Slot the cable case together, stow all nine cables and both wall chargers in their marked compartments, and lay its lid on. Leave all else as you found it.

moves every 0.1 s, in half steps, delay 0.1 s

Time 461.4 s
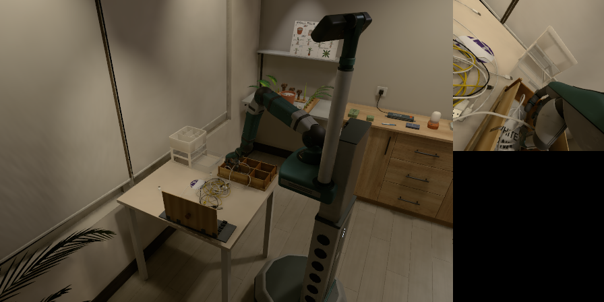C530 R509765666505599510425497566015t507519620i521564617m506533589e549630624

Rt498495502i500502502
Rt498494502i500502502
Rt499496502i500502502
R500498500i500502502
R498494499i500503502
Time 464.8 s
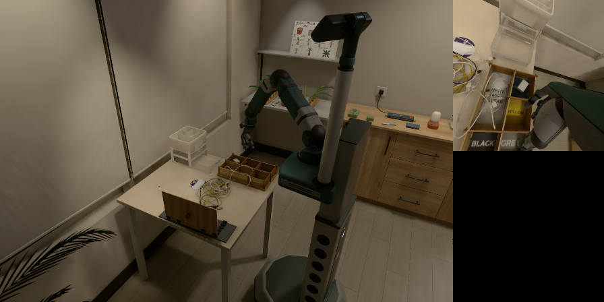C530 R536733672525586455458551575030t504511624i521579626m506534590e567608624

Rt509484501i502521500m500548533
Rt508485499i502518497m501561522
Rt505490498m501542509
hold
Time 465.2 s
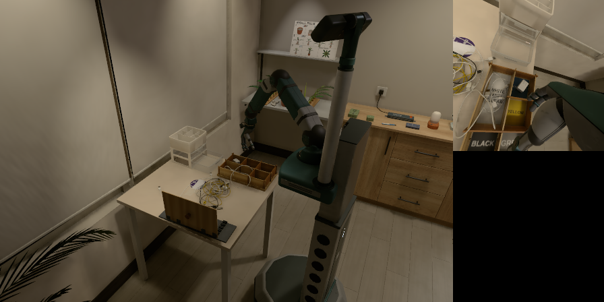C530 R536733672525586455458551575094t514491624i523604625m506595626e567608624

Ri500501500m501511499
Ri500501500
hold
hold
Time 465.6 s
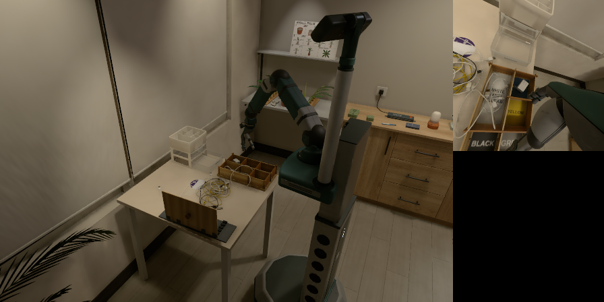C530 R536733672525586455458551575096t515488623i524606624m507606625e567608624

R478520466514466504500t500508502i500494501m500495500
R457542431528434507500t500518501i500485501m500488500
R446552411537416508500t500516501i500486501m500488500
R446552411540416507500t500512500i500488500m500488500
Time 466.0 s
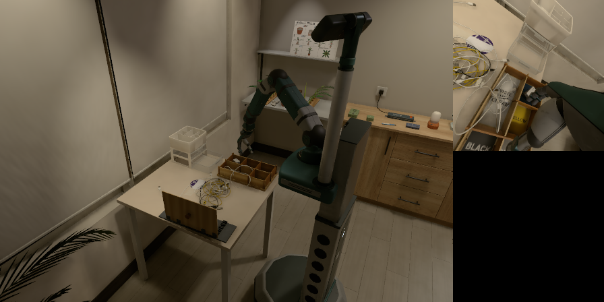C530 R529740662534592481431538561076t515503624i524592625m507596625e562606619

R447552412541418505500t500513500i500489500m500488500
R448554410541418505500t500513500i500489500m500488500
R449554408544418505500t500512500i500489500m500488500
R449558408546420504500t500510500i500488500m500488500
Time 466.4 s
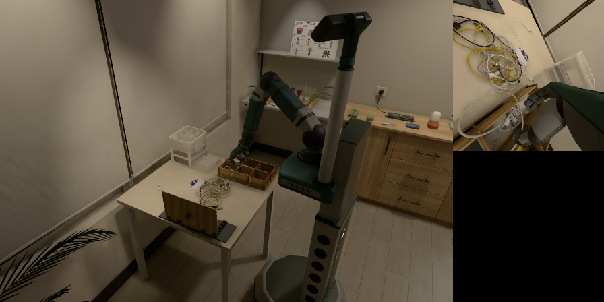C530 R519751646528592528405523520047t515518624i524579626m507581625e550610612

R454560413548424505500t500509500i500488500m500488500
R457556419545432506500t500500499i500499500m500499500
R471536446530456504500t500507498i500496499m500496499
R488516477512482503500t500501500m500498500
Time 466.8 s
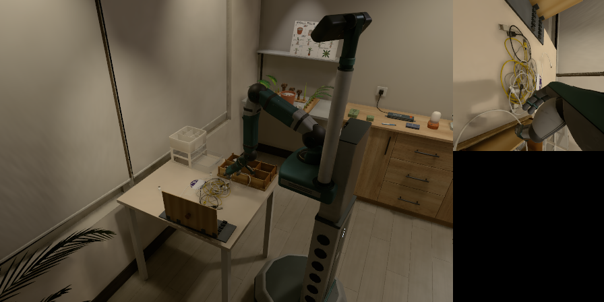C530 R511760634507580560403520484033t515523624i524571626m507573625e539620608

Rt500508499i500493499m500494499
R499500497t501512497i499492498m500493498
Rt500501500i500501500m500499500
Rt500504499i500499500m500497499
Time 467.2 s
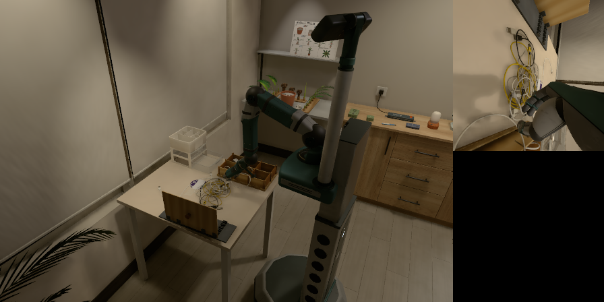C530 R510761632504578562404520481015t516534622i523563624m507566624e536623607

Rt499493502i501504501m500502501
R499504502m500501501
R497528505504498500500i500503501
R496554511507496500500
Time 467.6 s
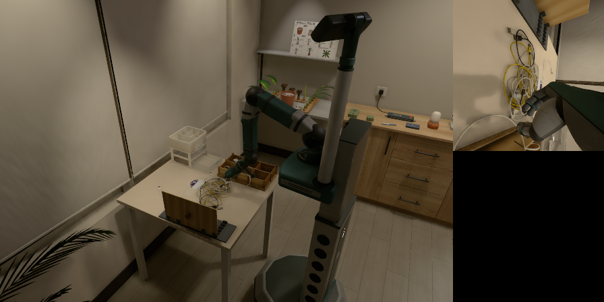C530 R510762632504578562404520481023t515528624i524566625m507567625e536624607

R499560518
R499550522502502501500
R501538522502504501500
R501528519500504500500
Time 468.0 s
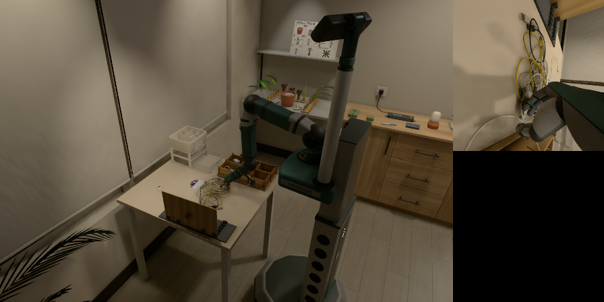C530 R509773636504576564404520481025t515527624i524567625m507567625e534635610

R500516512
hold
Ri501503501
hold
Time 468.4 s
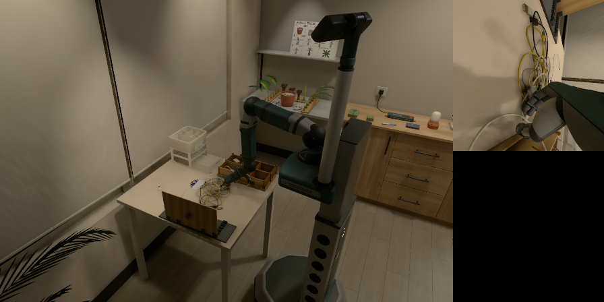C530 R509775638504576564404520483024t515527624i523564624m507567625e534638612

Ri502504501
Ri502505501
Rm500499500
Rt500504500i501499501m500495500
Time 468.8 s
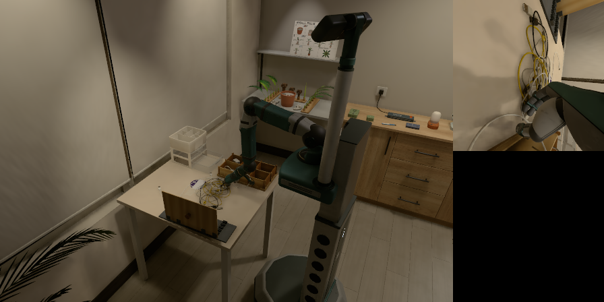C530 R509775638504576565404520483024t515527624i523564624m507567625e534638612

hold
Rt500504500i501498501m500495500
Rt500504500i501498501m500495500
Ri501498501m500495500
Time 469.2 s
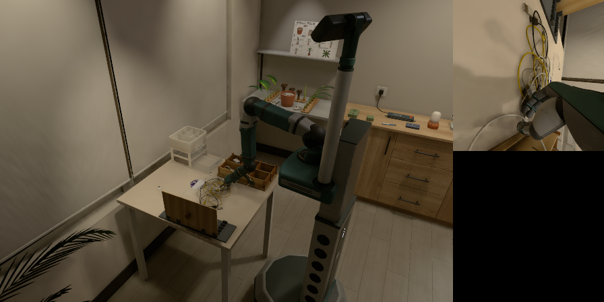C530 R509775638504576565404520483015t515531624i523561625m507561625e534639612

Rt500503500i501497501m500495500
Rt500504500i501497500m500495500
Ri501496500m500495500
Rt500504500i500497500m500495500
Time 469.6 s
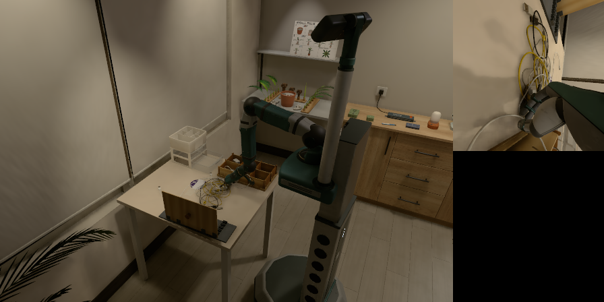C530 R509775638504576564404520483005t515535624i523555625m507555625e534639612

R502502501500500500500t500504500i500497501m500495500
Rt500504500i500498501m500494500
Rt500505500i501497500
Rt500507499i501496499m500496499
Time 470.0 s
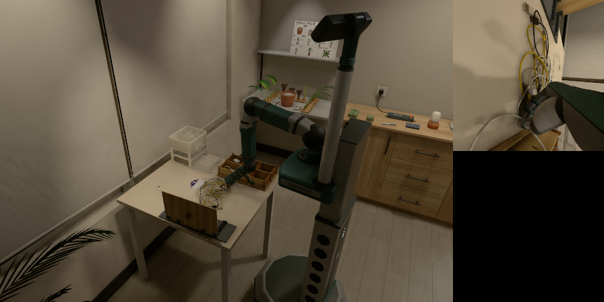C530 R509775638504576565404520483000t515537625i524550625m507550627e535639612

Rt500506498i500499500m499496498
R503502499t501513496i498496499m499492496
Rt502519494i498494498m498490495
Rt502520493i498493497m498490495
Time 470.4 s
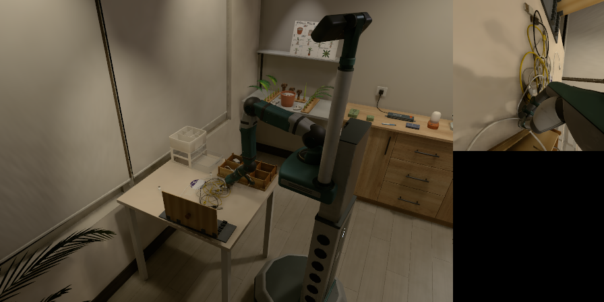C530 R510775638504576565404520483000t515537625i523548625m507549626e535639612

hold
Rt503520493
Rt503514495i499497499m500493496
Rt502510497i500499500m501494497
hold
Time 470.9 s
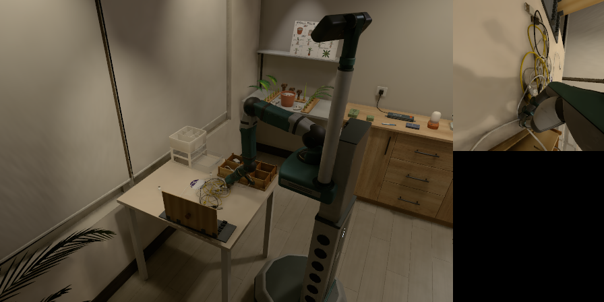C530 R510776638504576564404520483000t514539625i523546624m506549626e535639612

hold
Rt501511497
R500498500
R500492500
R500484500i499498499m499494497
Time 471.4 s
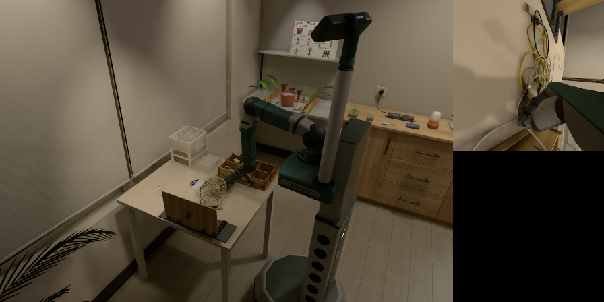C530 R510775638504576564404520483000t515539625i524547625m507549627e535638612

R500474500
R500464500
R500454500
R502464501
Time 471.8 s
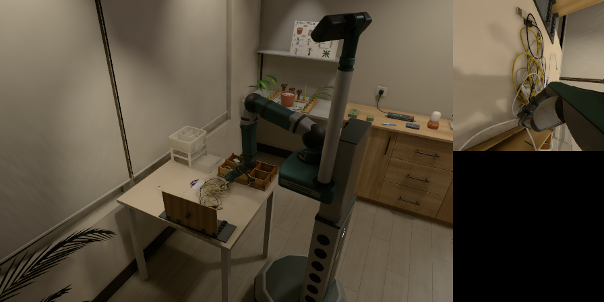C530 R510769638504576564404520483000t515539625i524548625m507549627e535634611

R502482501
hold
hold
R493472519493512505500
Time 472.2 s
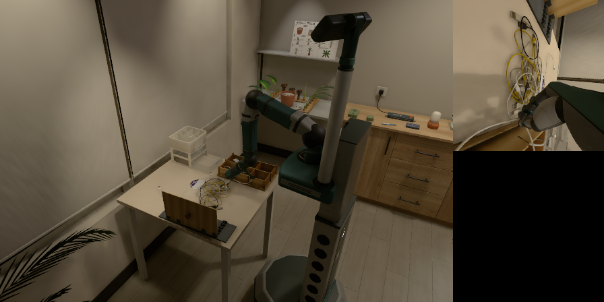C530 R510766638504576564404520483000t515539625i524548625m507549627e537629611

R488446537485526510500
R485436554480536514500t501512496
R488446560477544516500t501511497
R488464572471554522500
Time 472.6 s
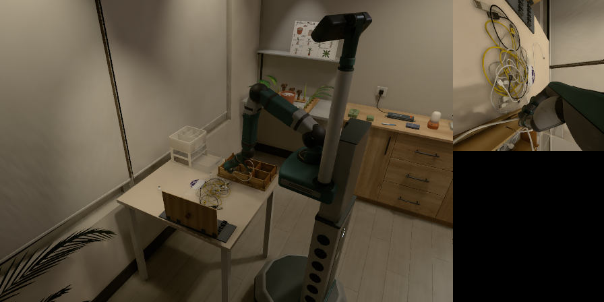C530 R508756646510583554401512500000t515539625i524548625m507549627e541621611

R490482580469560526500
R492494586469564530500
R493502584470562531500
R495518569477552528500t501511496
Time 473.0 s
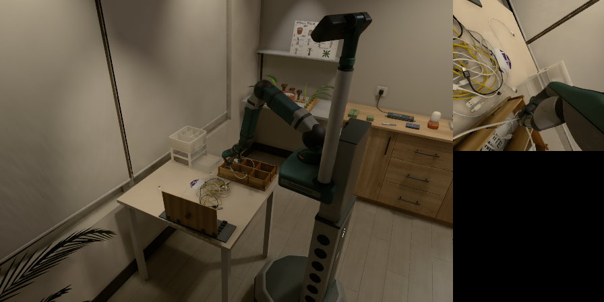C530 R505753663509596526411496545000t515539625i524548625m507549627e548620618

R498534552483540520500t501513496i498496499m498493496
R499546530490524513500t501515495i498495498m498492495
R498550511494512506500t502516494i498494498m498491495
R499554502498506503500t502518494i498495498m499490495
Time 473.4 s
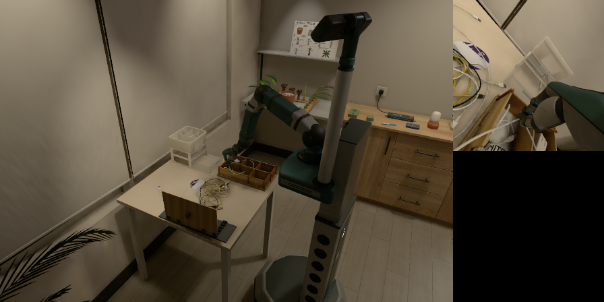C530 R504760670504599516422493562000t514540625i523546624m506549627e548627622

R497554501t502513495i499498499m500492496
R497554501499502502500t502510497i500499500m500494497
R498548499498504503500
R500530500
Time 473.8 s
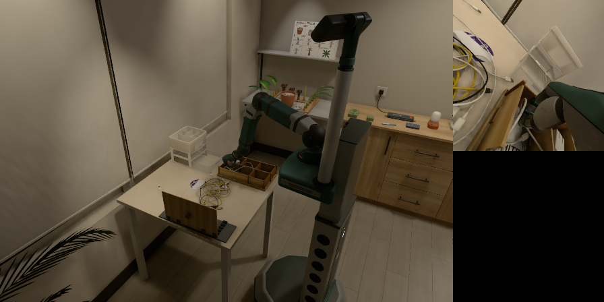C530 R504773670502599514424493565000t515539625i524547624m507549627e546639625

hold
hold
R500500500
hold
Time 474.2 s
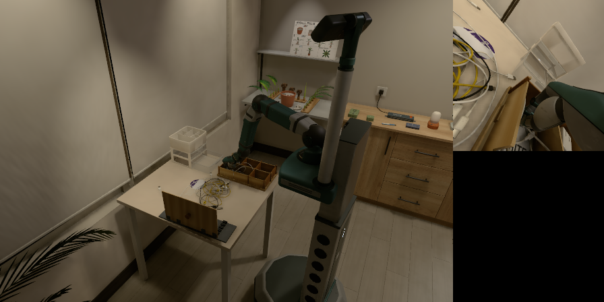C530 R504774670502599514424492565000t515539625i524546624m507549627e546641625

hold
hold
hold
hold
